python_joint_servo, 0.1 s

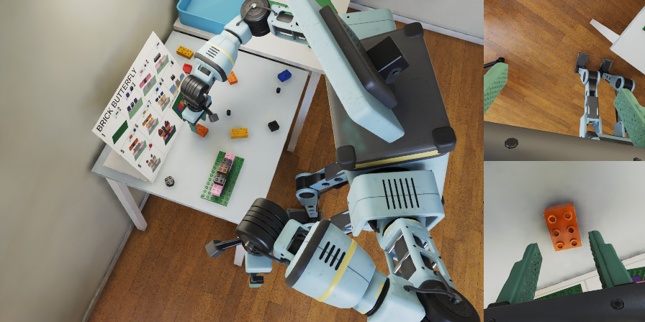R joints 103 36 -101 87 -99 73 -95, 534 -215 790, -1 -1 -100, 54 84 -1, 49. L joints 15 127 28 111 130 -90 34, 385 355 1176, 0 0 -100, 0 -100 0, 110. Torso joints 427. Base. Camera 458 553 2023, -6 -45 -89, -100 2 5
right.servo_j([1.790, 0.637, -1.755, 1.517, -1.729, 1.269, -1.649])
right.gripper.move(0.049)
left.servo_j([0.265, 2.225, 0.491, 1.946, 2.270, -1.565, 0.594])
left.gripper.move(0.110)
torso.move(0.427)
base.move(0.000, 0.000, 0.000)

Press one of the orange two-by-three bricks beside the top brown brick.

right.servo_j([1.786, 0.622, -1.786, 1.491, -1.726, 1.234, -1.654])
left.servo_j([0.268, 2.225, 0.492, 1.945, 2.271, -1.567, 0.593])
torso.move(0.426)
